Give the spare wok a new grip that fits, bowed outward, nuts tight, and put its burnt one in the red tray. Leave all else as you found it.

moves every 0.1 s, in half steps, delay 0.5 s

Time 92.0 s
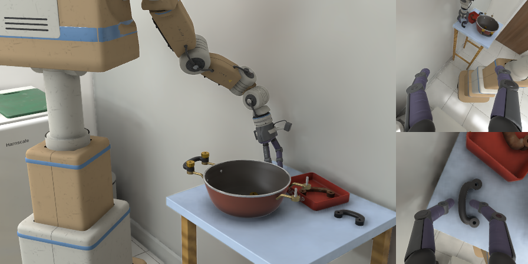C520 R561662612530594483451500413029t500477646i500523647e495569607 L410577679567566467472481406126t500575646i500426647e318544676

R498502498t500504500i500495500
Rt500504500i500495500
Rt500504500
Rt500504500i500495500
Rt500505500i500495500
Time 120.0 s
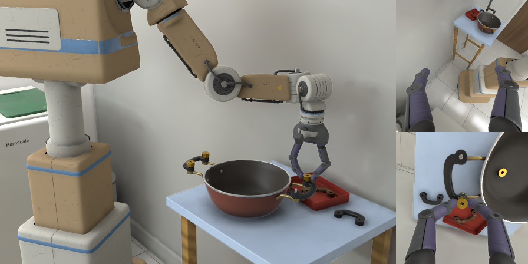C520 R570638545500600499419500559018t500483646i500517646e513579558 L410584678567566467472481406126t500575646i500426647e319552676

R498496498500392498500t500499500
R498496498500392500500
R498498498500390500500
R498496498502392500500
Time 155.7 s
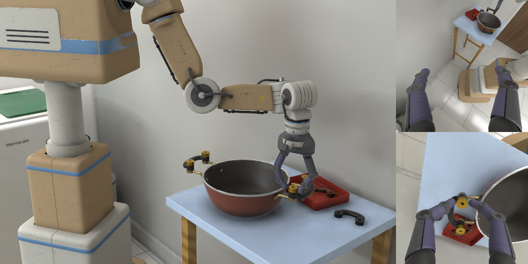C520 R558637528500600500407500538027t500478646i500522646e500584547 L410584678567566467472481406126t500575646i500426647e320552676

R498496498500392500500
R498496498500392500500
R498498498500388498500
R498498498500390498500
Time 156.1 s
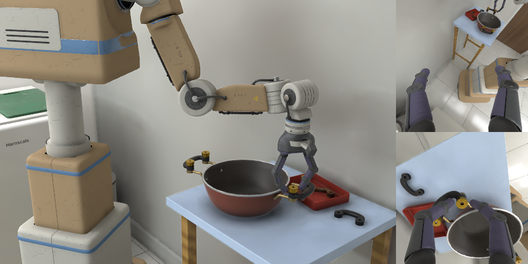C520 R557637528500600500409499458030t500476646i500523646e497586550 L410584678567566467472481406126t500575646i500426647e319552676

R496498498500392500500
R496496498500392500500
R498496498500392500500
R498496500502390500500
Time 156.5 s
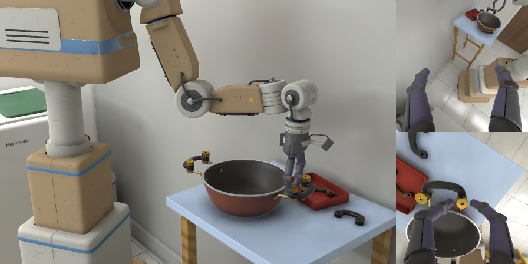C520 R558637528500600500470500405031t500476646i500523646e496587553 L410584678567566467472481406126t500575646i500426647e320552676

R498498500502390500500
R498498498500390500500
R498496498500390500500
R498496498500390500500
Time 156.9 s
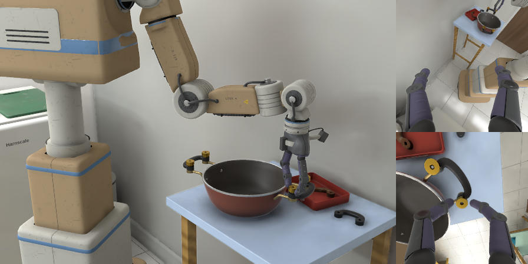C520 R557637528500600499549499413031t500476646i500523646e496588555 L410584678567566467472481406126t500575646i500426647e320552676

R498498498500390500500
R498498498500392500500
R498496498500392500500e520490504
R498496498500392500500
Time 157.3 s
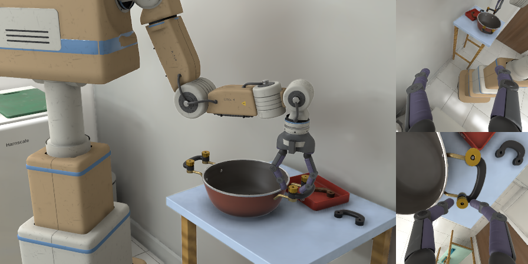C520 R557638528500600500597500476031t500476646i500523646e497587557 L410584678567566467472481406126t500575646i500426647e319552676

R498498500500392500500
R498498498500390500500
R498496498500390502500
R498496498500388500500
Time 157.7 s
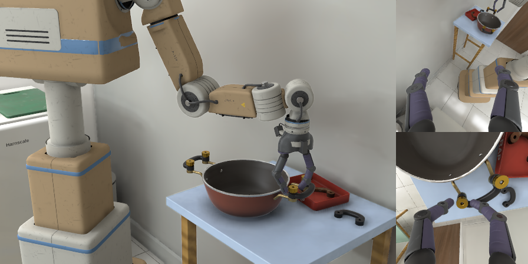C520 R557638528500600500583500556031t500476646i500523646e500586558 L410584678567566467472481406126t500575646i500426647e319552676

R498498500500392500500
R498496500500392500500e508496499
R498496498500392500500e500500502
R498496498500396500500e498502500
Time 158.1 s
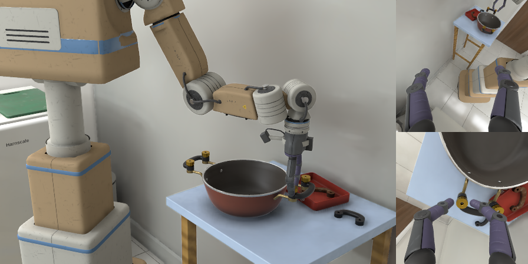C520 R557638528500600500527500596031t500476646i500523646e503585558 L410584678567566467472481406126t500575646i500426647e319552676

R496498498500418500500
R496498498500444500500e500500500
R498496500500468500500
R498496500500482500500
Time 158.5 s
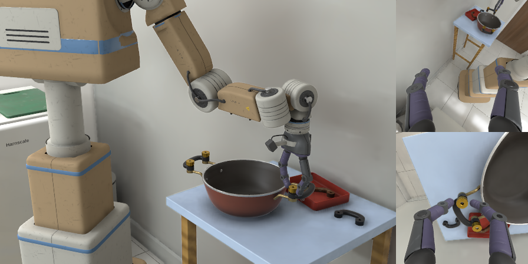C520 R557637528500600500439500579031t500476646i500523646e506583557 L410584678567566467472481406126t500575646i500426647e319552676

R498498498500492500500
hold
R498496498
R498496500500500500500
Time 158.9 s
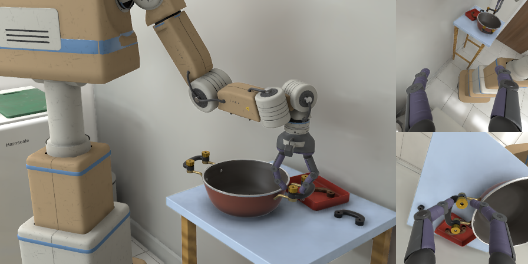C520 R557638528500600500407500537031t500476646i500523646e506583557 L410584678567566467472481406126t500575646i500426647e319552676

hold
R498496498
hold
hold
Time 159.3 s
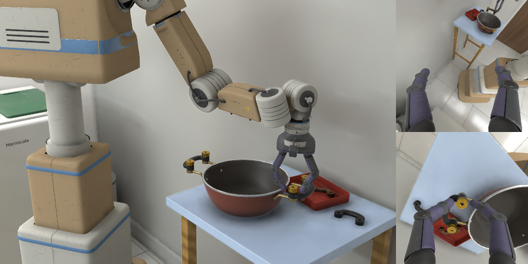C520 R557638528500600500405500532031t500476646i500523646e506583557 L410584678567566467472481406126t500575646i500426647e319552676

Rt500505500i500496500
hold
Rt500505500i500496500
R498496498500502500500t500505500i500496500
Rt500502500i500496500
Rt500499500i500499500
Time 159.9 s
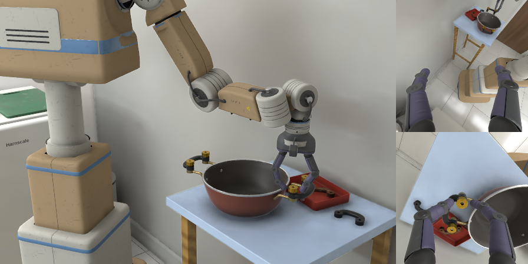C520 R557637528500600500405500531029t500477646i500523646e506583557 L410584678567566467472481406126t500575646i500426647e319552676

R498498498500502498500t500506497i500491497
R498498498500510498500t500514495i500482493
R498498498500546500500t500518493i500475489
R498496500502584500500
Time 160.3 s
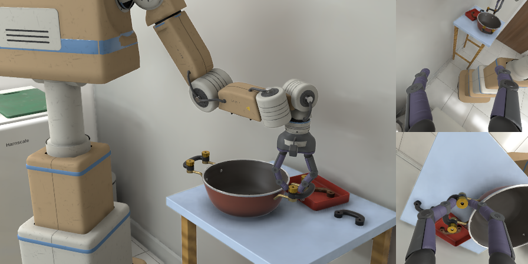C520 R557637528500600500405500532020t500482646i500519647e507583557 L410584678567566467472481406126t500575646i500426647e319552676

R496496500502602500500i500475489
R498496500500606500500
R496498498500606500500
R498496498500610500500
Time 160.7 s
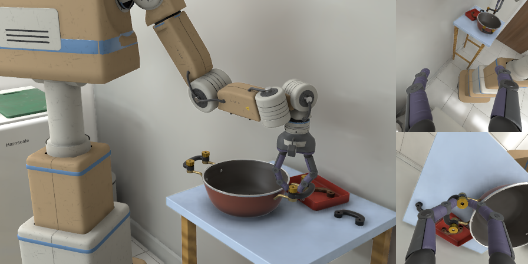C520 R558638528500600500411500546017t500484645i500518646e505583557 L410584678567566467472481406126t500575646i500426647e319552676

R498496498500606500500
R498498498500606500500
R498498498500606500500
R498496498500606500500
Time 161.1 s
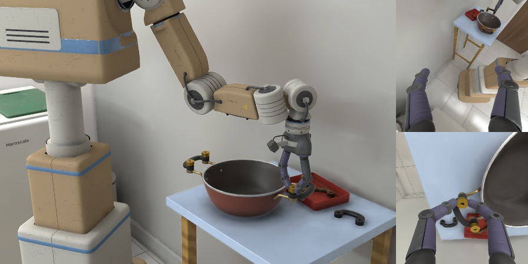C520 R557638528500600500470500595017t500484645i500517646e502585558 L410584678567566467472481406126t500575646i500426647e319552676

R498496498500606500500
R498498498500606500500
R498498498500606500500
R498496498500606500500
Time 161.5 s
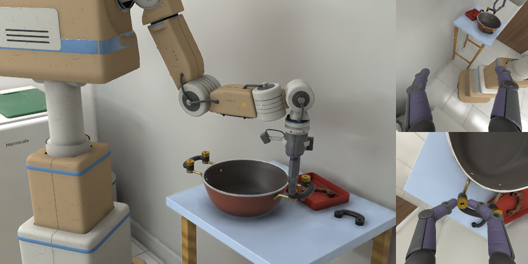C520 R557638528500600500547500588017t500484645i500517646e499587557 L410584679567566467472481406126t500575646i500426647e319552676

R498496498500606500500
R498498498500606500500
R498498498500608500500
R498496498500610500500
